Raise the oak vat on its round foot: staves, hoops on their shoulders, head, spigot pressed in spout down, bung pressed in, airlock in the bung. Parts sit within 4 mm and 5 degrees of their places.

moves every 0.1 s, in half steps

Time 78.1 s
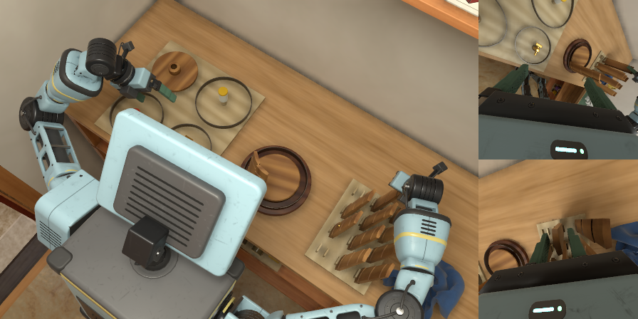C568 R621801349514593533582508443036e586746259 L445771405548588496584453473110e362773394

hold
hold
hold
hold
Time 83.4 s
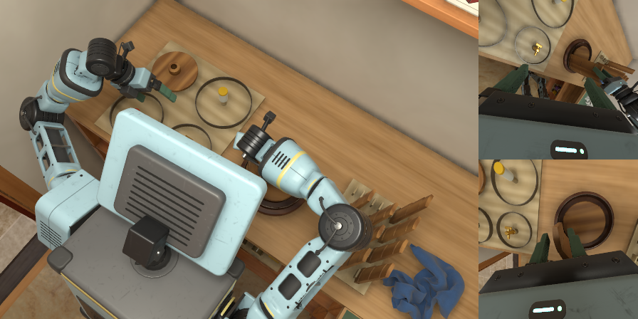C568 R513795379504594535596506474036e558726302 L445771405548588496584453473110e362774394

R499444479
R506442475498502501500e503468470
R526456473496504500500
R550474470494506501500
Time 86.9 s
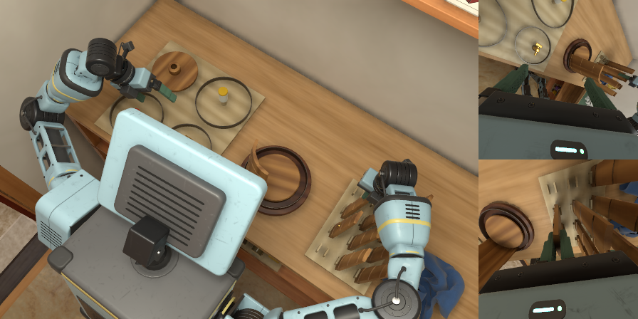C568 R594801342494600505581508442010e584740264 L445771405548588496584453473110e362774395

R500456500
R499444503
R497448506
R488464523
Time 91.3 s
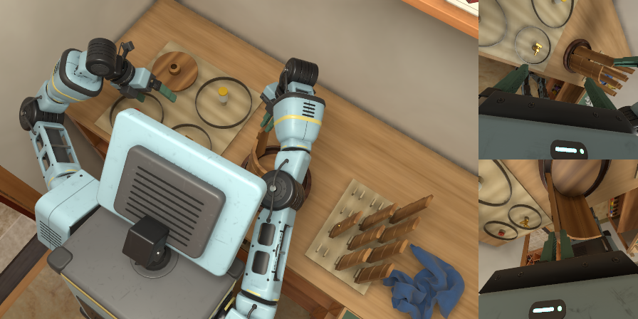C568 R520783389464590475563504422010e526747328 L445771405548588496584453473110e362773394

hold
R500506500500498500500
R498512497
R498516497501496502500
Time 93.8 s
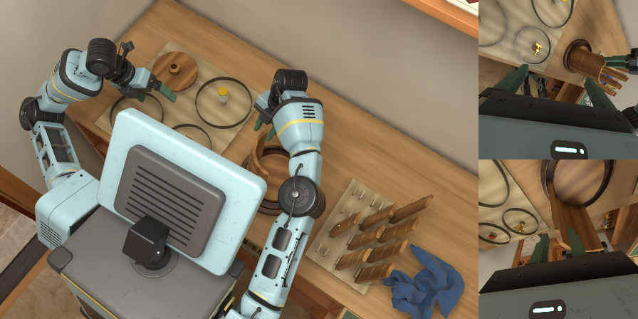C568 R518790387473594479570504429037e540741322 L445771405548588496584453473110e362773394

R497484499532502472500
R496480498534502471500
R504478491529500474500
R523480477517500485500
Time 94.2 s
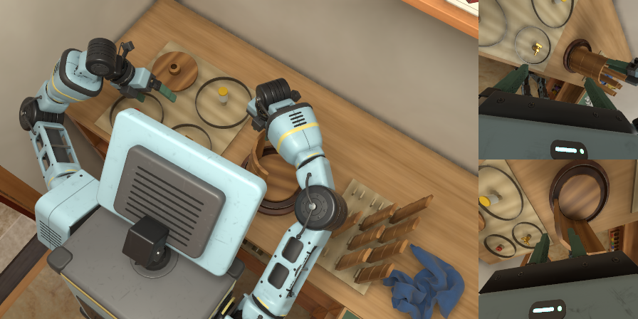C568 R518786387494600502571506430037e547728312 L445771405548588496584453473110e362773394

R546486459
R570494438500498500500e561478434
R585498420498496501500
R589498415498494501500
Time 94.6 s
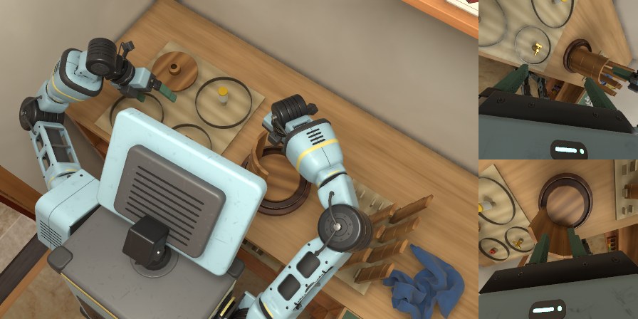C568 R532784374496600505572506430037e559723299 L445771405548588496584453473110e362774394

R589500415498492501500
R590500416500492500500
R591500414500492500500
R591500414500492500500
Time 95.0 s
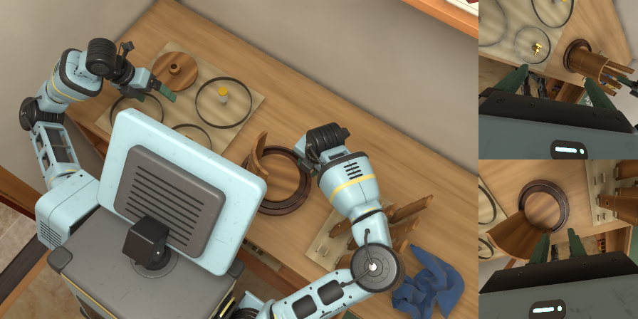C568 R551784356496600505576507435037e574725278 L445771405548588496584453473110e362774394

R589500415498492501500e540518407
R590500416498492501500e530516410
R588500418500492500500
R588500418500492500500
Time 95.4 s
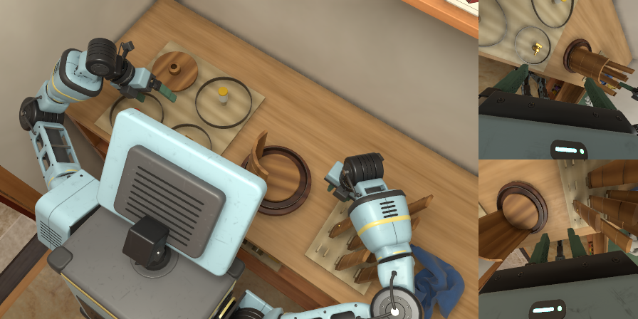C568 R569784340495600505579507439037e581730258 L445771405548588496584453473110e362774394

R579506425498494501500
R556522449498496501500
R532540472
R510552489
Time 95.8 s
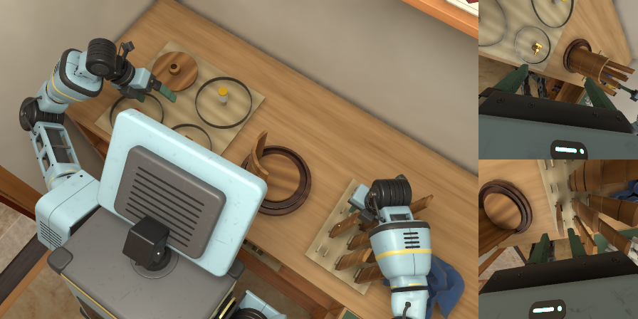C568 R584789326494600505581508442037e584736246 L445771405548588496584453473110e362774394

R500558500e505516497
R497558502e504512502
R497548502e504512502
R498526501e502506499
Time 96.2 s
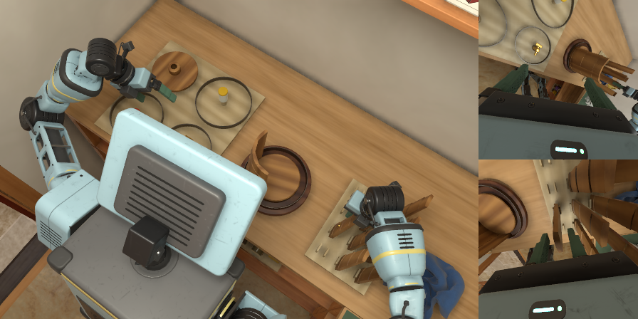C568 R584800326494600504581508442037e585740246 L445771405548588496584453473110e362774394

hold
hold
hold
R498500501500500500464
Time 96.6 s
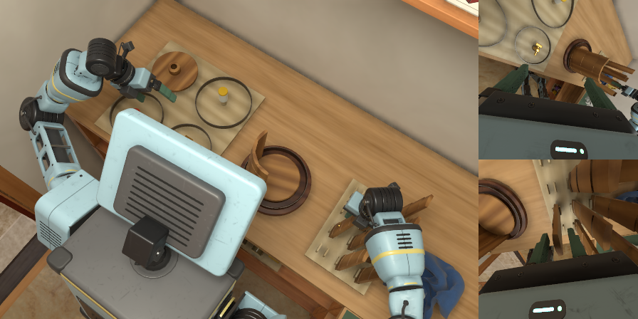C568 R583801326494600505581507442037e585740246 L445771405548588496584453473110e362773394

hold
hold
hold
hold
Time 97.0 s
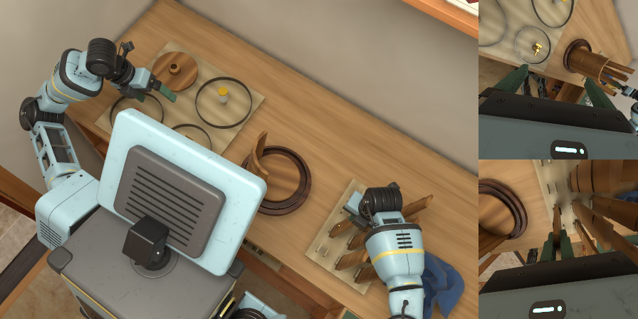C568 R583801326494600505581507442010e585740246 L445771405548588496584453473110e362773394

hold
R500494500
R502474499
R502454499
R500446500
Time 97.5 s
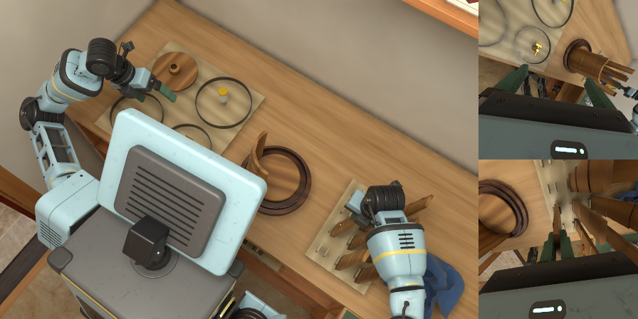C568 R584796326494600505581507442010e585738246 L445771405548588496584453473110e362773394

R493450504
R478466513
R461482521500496500500
R451494527500482500500
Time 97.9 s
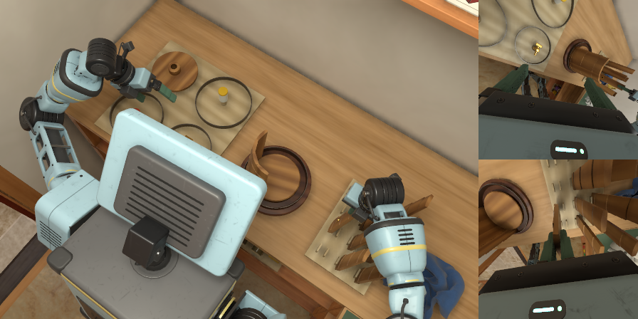C568 R579789328494600505582507443010e584735248 L445771405548588496584453473110e362773394

R446498530500464500500e494486541
R445502533500446500500e492484542
R448500533500436500500
R452500533500432500500
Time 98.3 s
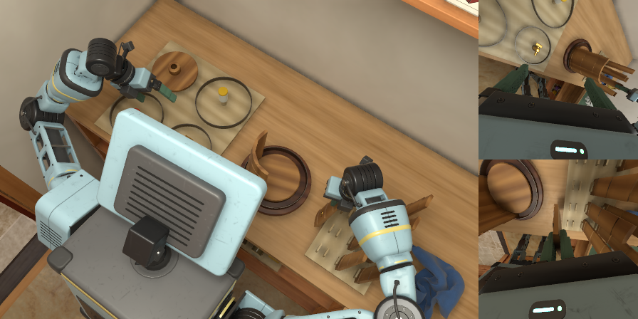C568 R567789335493600502597507476010e582732257 L445771405548588496584453473110e362774394

R456502531500430500500
R456502528500430500500
R457500525502432499500
R455500526502432499500e488496542
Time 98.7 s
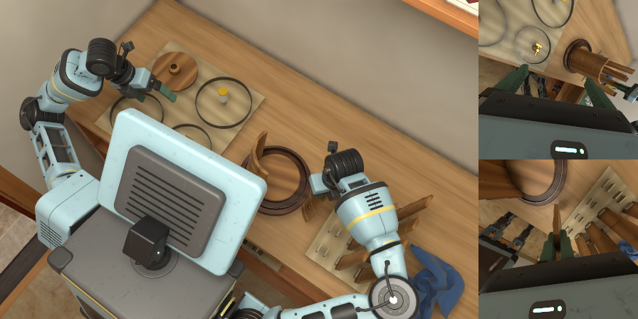C568 R558789341494600499596506528010e581733267 L445771405548588496584453473110e362774394

R455502526500432500500e484492544
R455500526500430500500
R453502526500430500500
R450500525500432500500
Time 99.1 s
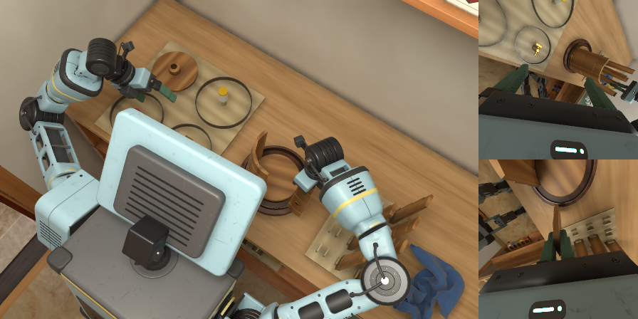C568 R548790347496600496569506572010e578732277 L445771405548588496584453473110e362773394

R447500524502432499500
R442502523503432501500
R436504522500438500500
R440504520500460500500e474496543
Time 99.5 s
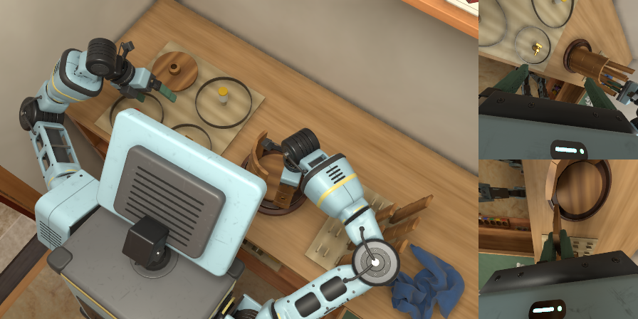C568 R535790352499600495526505596010e573734287 L445771405548588496584453473110e362773394

R451502515500482500500e477492532
R474500506e487494517
hold
hold
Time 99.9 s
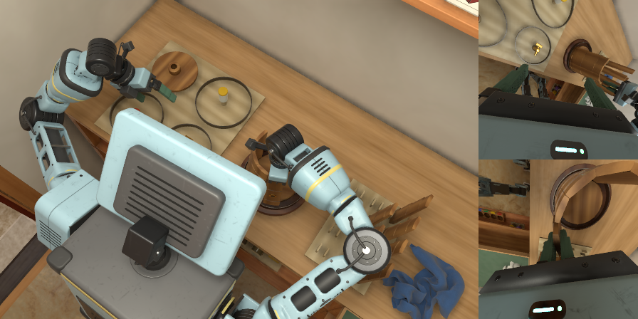C568 R528791354500600495518505598010e570732291 L445771405548588496584453473110e362774394

hold
R496508500500506500500
R493518500498510501500
R494526501498510501500
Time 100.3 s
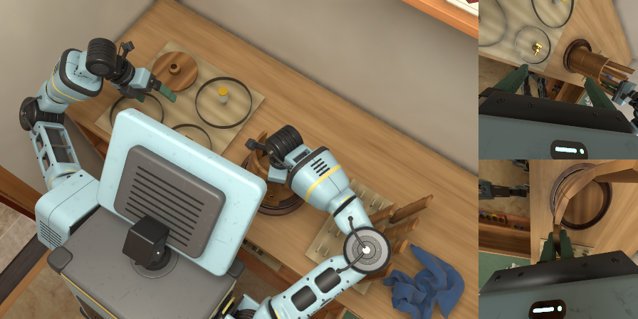C568 R528792354499600495522505597010e570733292 L445771405548588496584453473110e362774394

R497526502500506500500
R498524501
R497518499500502500500
R499512498
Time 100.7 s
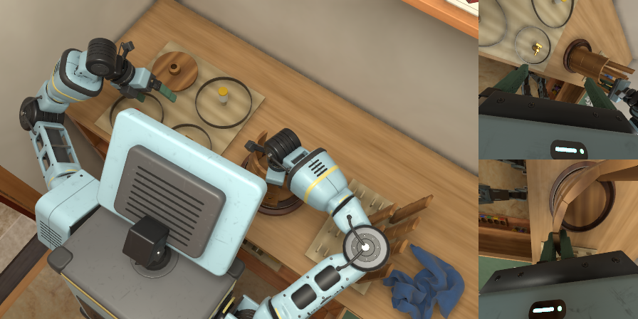C568 R527798354499600495525505597010e571735293 L445771405548588496584453473110e362774394

R500506500
R500504500
hold
R500500500
hold
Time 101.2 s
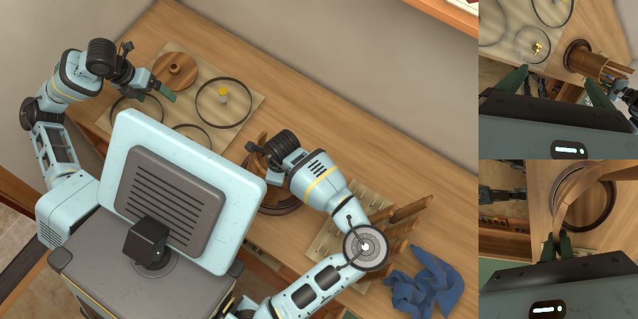C568 R527799354499600495526505597010e571736293 L445771405548588496584453473110e362774394

R500500500500500500526
hold
hold
hold
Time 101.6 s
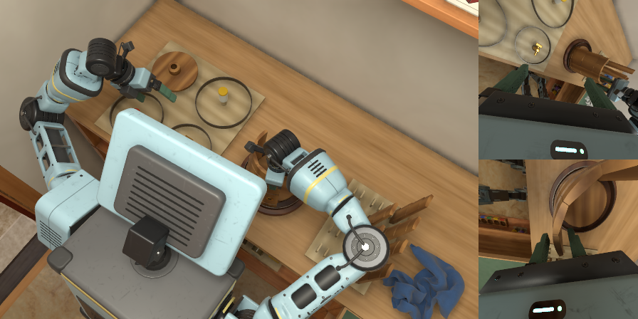C568 R527799354499600495526505597036e571736293 L445771405548588496584453473110e362774394

R500496500
R501476502
R502452503
R505440501500504500500
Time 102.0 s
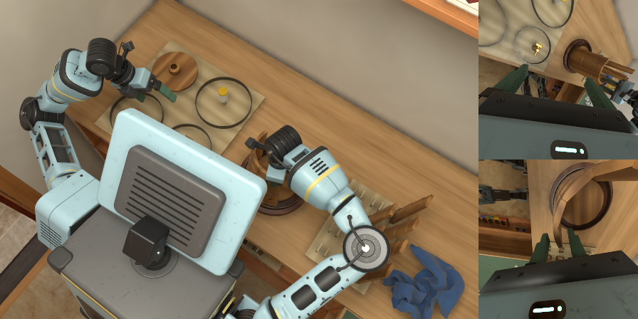C568 R527792354499600495526505596036e570734292 L445771405548588496584453473110e362774394

R515442498500512500500e497470483
R542458489500524500500e510478466
R570478482500538500500e522490455
R593492473500554500500
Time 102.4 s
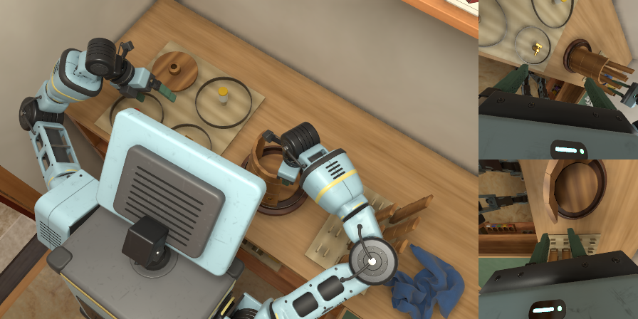C568 R538784351498600496547505588036e572729286 L445771405548588496584453473110e362773394

R606502467498566501500
R607500469500572500500
R601500470500572500500
R598500472500572500500
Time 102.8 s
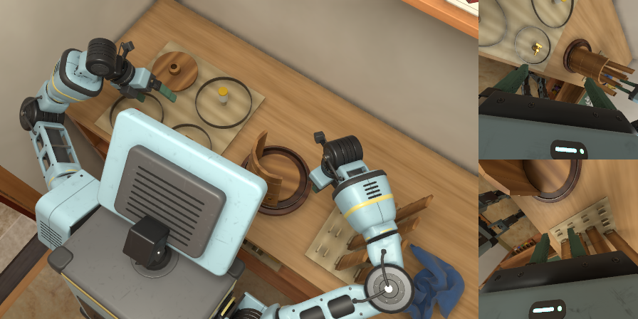C568 R561784345495600497585506552036e579732272 L445771405548588496584453473110e362774395

R596500473500574500500e514502452
R595500472500574500500
R595500472500572500500
R599500471498572501500
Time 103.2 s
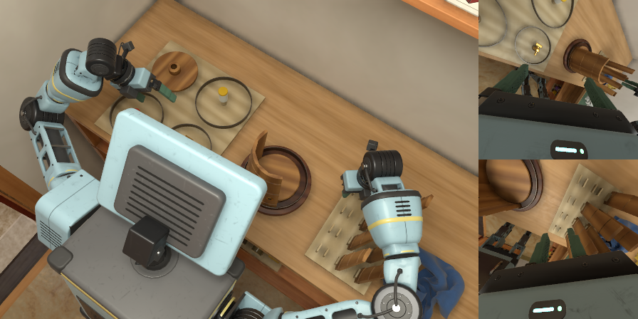C568 R582784339493600501600507499036e582733262 L445771405548588496584453473110e362774395

R604500471500572500500
R610500470500570500500
R609504468500566500500e504504486
R585516475500550500500
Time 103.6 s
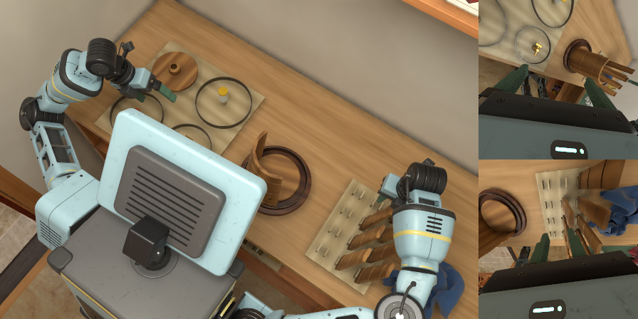C568 R602784333493600504589508455036e584736257 L445771405548588496584453473110e362774394

R555532486499530498500
R525552495499514498500
R504558502
R497560502
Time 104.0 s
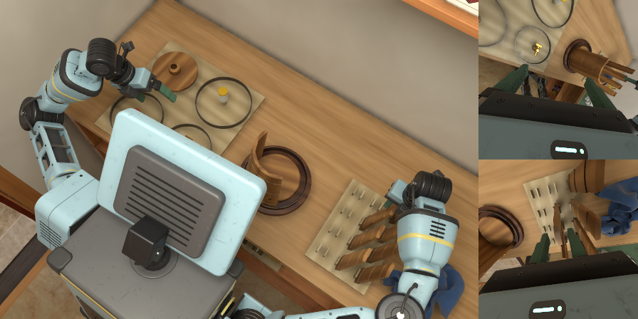C568 R609796332494600505582508443036e585740257 L445771405548588496584453473110e362773394

R497554502
R497532502
hold
hold
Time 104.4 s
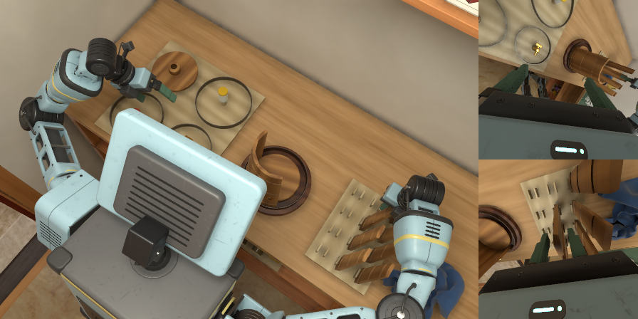C568 R609801332494600505582508443036e586743257 L445771405548588496584453473110e362773394

R500500500
R500500500500500500464
hold
R500500500
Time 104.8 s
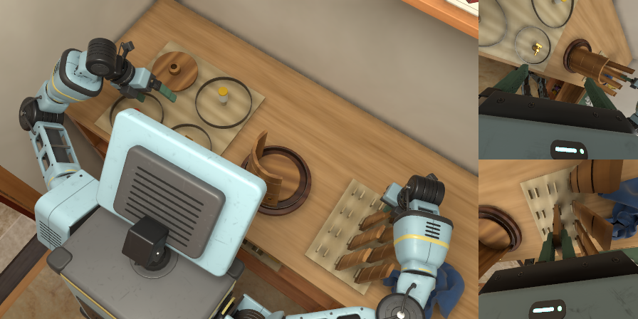C568 R609801332494600505582508443010e586743257 L445771405548588496584453473110e362773394

hold
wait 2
R500496500
R500476500
R500454500
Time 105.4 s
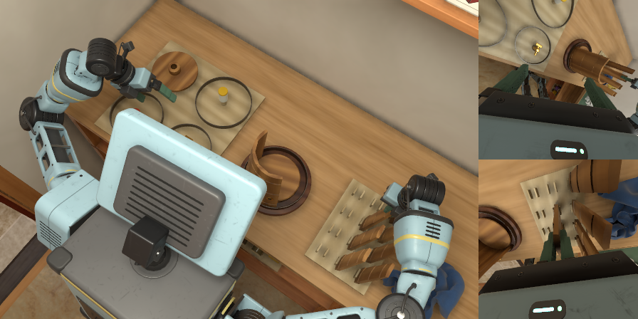C568 R609800332494600505582508443010e585742257 L445771405548588496584453473110e362773394

R498442501
R492446507
R473464521
R450484537500502500500e491478524
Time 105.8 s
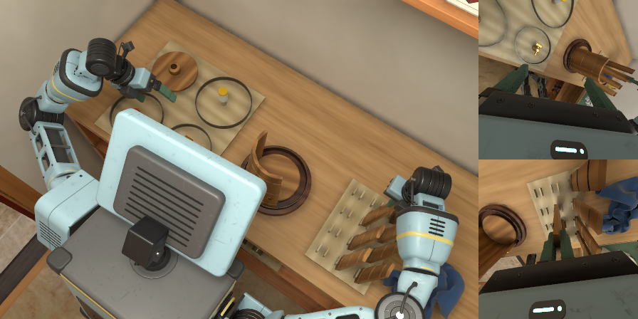C568 R606789333494600505582508443010e584738258 L445771405548588496584453473110e362773394

R421496556500512500500
R401498568500522500500
R392500573500530500500
R392502573498536501500
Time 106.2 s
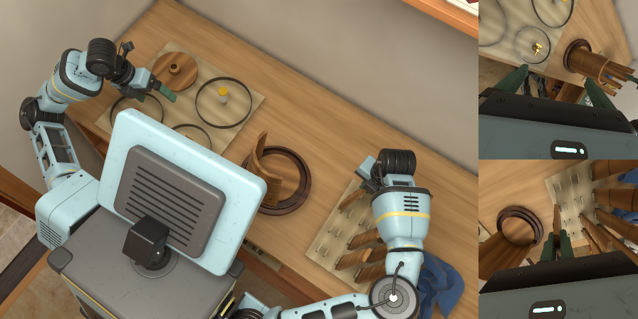C568 R587789347495600505572507431010e581734267 L445771405548588496584453473110e362773394

R393502575500538500500e467472570
R393502575500540500500
R392502573500542500500
R392500573500540500500
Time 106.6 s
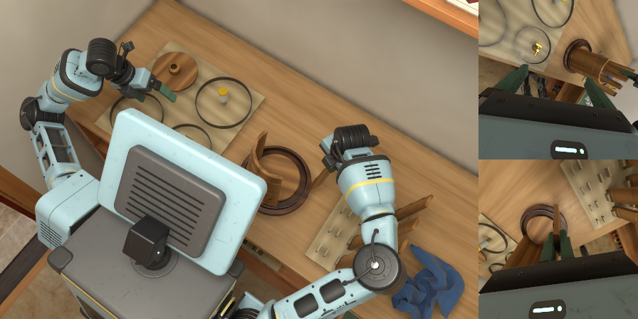C568 R563789363497600506549507413010e573728283 L445771405548588496584453473110e362774395

R395500574500538500500
R394502577498536501500
R400504582500532500500e424496587
R407502586500526500500e416502582
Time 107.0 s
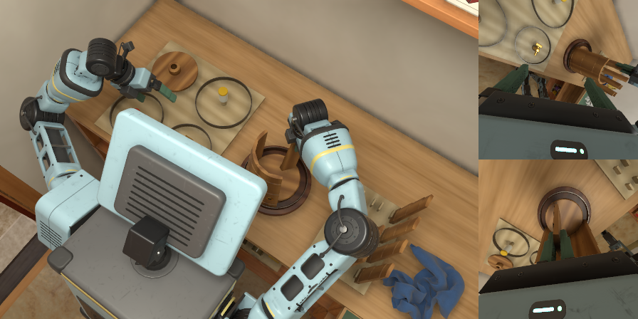C568 R541790380498600506524506403010e559727302 L445771405548588496584453473110e362774395

R424502575500514500500
R443504561
R472502535503500501500
R492500510
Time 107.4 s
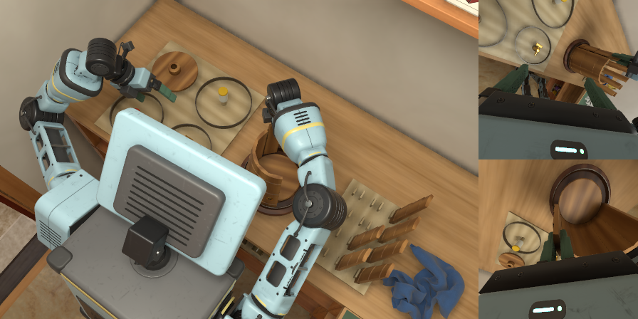C568 R528791393498600505518506402010e546730314 L445771405548588496584453473110e362774394

R502498499
hold
R500500500
R496508500499496498500
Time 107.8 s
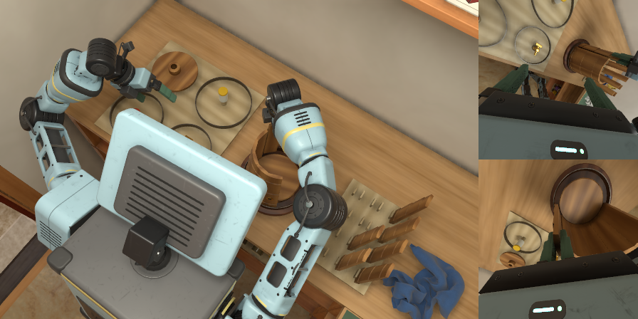C568 R528791393498600506518507402010e546730314 L445771405548588496584453473110e362773394

R495516499499490498500
R494524497500490500500
R496528498500494500500
R497526499500496500500
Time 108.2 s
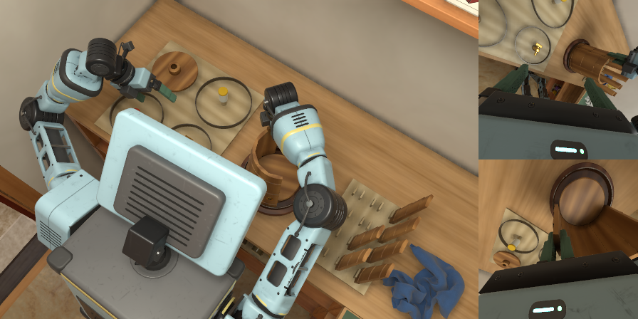C568 R527795392498600506524506403010e546732315 L445771405548588496584453473110e362773394

R497518499
R500510500500498500500
R500506500
hold
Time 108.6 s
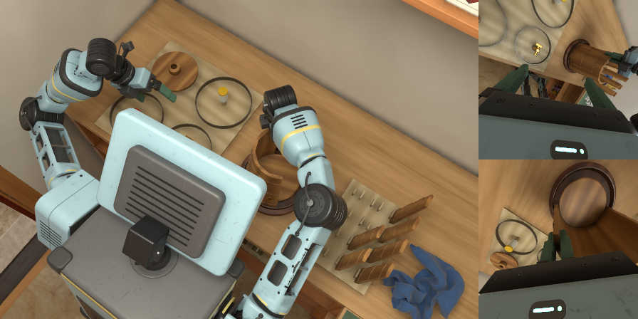C568 R527798393498600506525506403010e547733315 L445771405548588496584453473110e362773394

hold
R500500500500500500526
hold
hold
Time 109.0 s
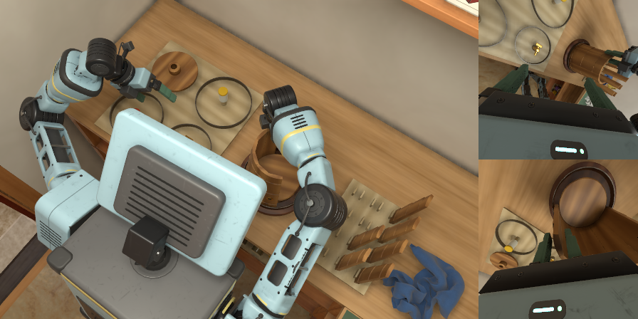C568 R527798392498600506525506403034e547733315 L445771405548588496584453473110e362773394

hold
R499496498
R499476498
R501452497
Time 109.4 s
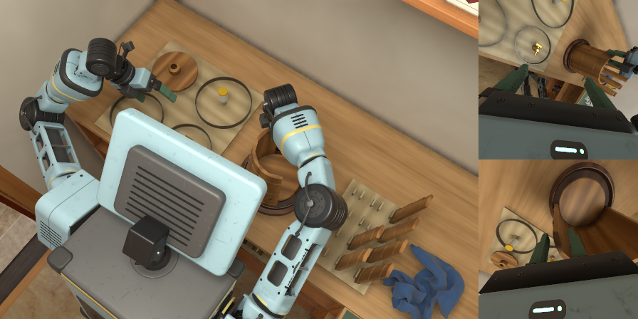C568 R527795392498600506525506404036e547732315 L445771405548588496584453473110e362774394

R505440492500498500500
R510442482
R524458462500494500500
R540478439500490500500
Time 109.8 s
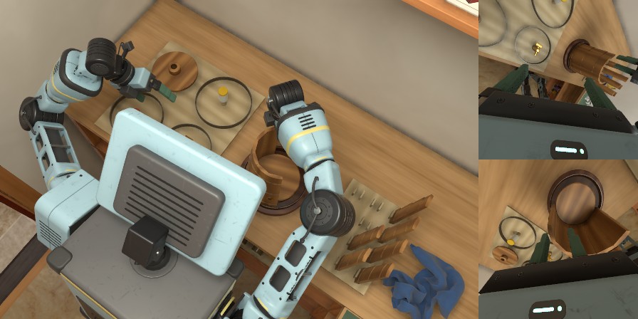C568 R530785386498600506529506404036e549726310 L445771405548588496584453473110e362773394

R557494415500486500500
R566498400500482500500
R570500394498478501500e574488398
R568500395498476501500e567494393
